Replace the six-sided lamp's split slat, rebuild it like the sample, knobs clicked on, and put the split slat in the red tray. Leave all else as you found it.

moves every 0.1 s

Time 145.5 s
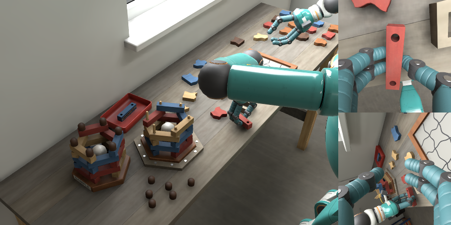C540 R594678575414550491550586505028t500477646i512522647m488522647e711615585 L562720507500600500582500558014t500515644i512484645m488484645e528637445

L488463495500501500500
L477460490500502500500
L464461485500503500500
L454464482499504500500
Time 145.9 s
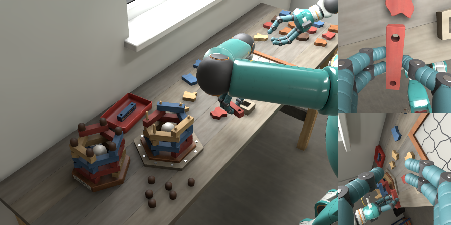C540 R594678575414550491550586505028t500477646i512522647m488522647e711615585 L550703502500600500584500555014t500515644i512484645m488484645e526626435

L448468480499505500500e498478464
L447471479499505500500e500482466
L447473478499505500500e502486469
L446473478500505500500e503488473
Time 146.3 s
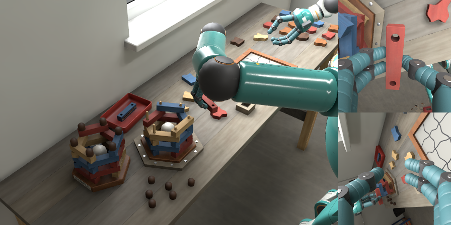C540 R594678575414550491550586505028t500477646i512522647m488522647e711615585 L527690493500600500587500549014t500515644i512484645m488484645e526619420

L445476478500505500500e503491478
L444478478499505501500
L444479478500506501500
L444484477500506500500
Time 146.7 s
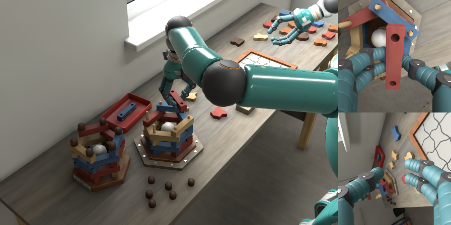C540 R594678575414550491550586505028t500477646i512522647m488522647e711615585 L503681483500600500591500541014t500515644i512484645m488484645e527616413

L447495477499505500500
L453504481499505501500
L469514488
L484519494
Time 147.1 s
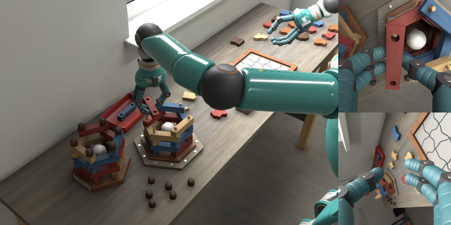C540 R594678575414550491550586505028t500477646i512522647m488522647e711615585 L486684476500600500593500537014t500515644i512484645m488484645e527619413

L495513498500501501500
hold
hold
hold
L500501500
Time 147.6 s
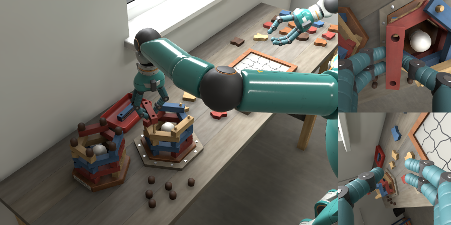C540 R594678575414550491550586505028t500477646i512522647m488522647e711615585 L485686476499600500593501536014t500515644i512484645m488484645e527620413

L500503500
L501505500
L501505500
L501505500
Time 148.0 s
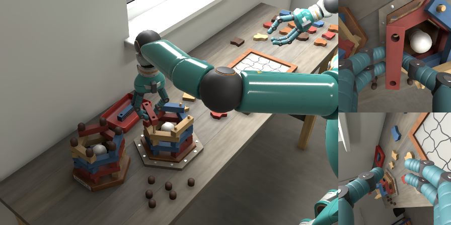C540 R594678575414550491550586505028t500477646i512522647m488522647e711615585 L485688476499600500593501536014t500515644i512484645m488484645e527621413

L501506500
L500506500
L500504500
L500502500
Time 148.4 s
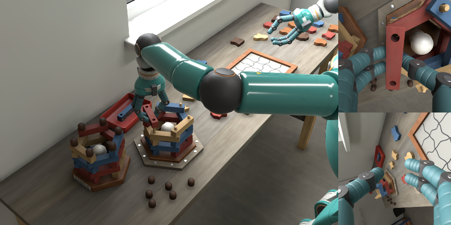C540 R594678575414550491550586505028t500477646i512522647m488522647e711615585 L485690475499600500593501536014t500515644i512484645m488484645e526621413

hold
hold
L500501500
L500509500
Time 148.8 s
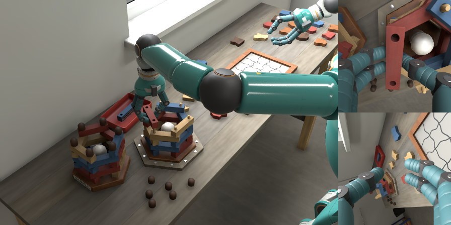C540 R594678575414550491550586505028t500477646i512522647m488522647e711615585 L485691475499600500593501536014t500515644i512484645m488484645e526622413

L500517500
L500517500
L500512500t500481491i500516494m500516494
L500506500t500493497i500506498m500506498
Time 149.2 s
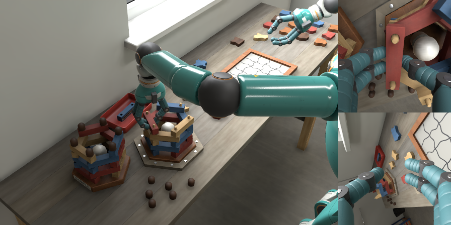C540 R594678575414550491550586505028t500477646i512522647m488522647e711615585 L485697475499600500593501536015t500515644i512484646m488484646e526624414

Lt500501500i500499500m500499500
Lt500502500i500498500m500498500
Lt500503500i500497500m500497500
Li500497500m500497500
hold
Lt500502500
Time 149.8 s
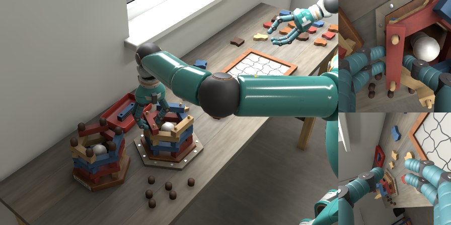C540 R594678575414550491550586505028t500477646i512522647m488522647e711615585 L485697475499600500593501536023t500519644i512480646m488480646e526624414

L500499500t500503501i500498501m500498501
L500493500t500503501e501494500
L500486500t500503501e501492500
L500479500i500499500m500499500e502490498
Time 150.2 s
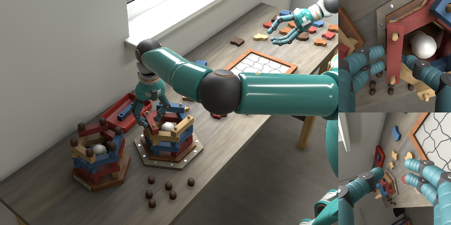C540 R594678575414550491550586505028t500477646i512522647m488522647e711615585 L486693476499600500593501536027t500523645i512478647m488478647e526622414

L500477498t500500501i500501500m500501500
L500480490t500496499i500504499m500504499
L501488478t500499500i500501500m500501500
L501500462500499500500
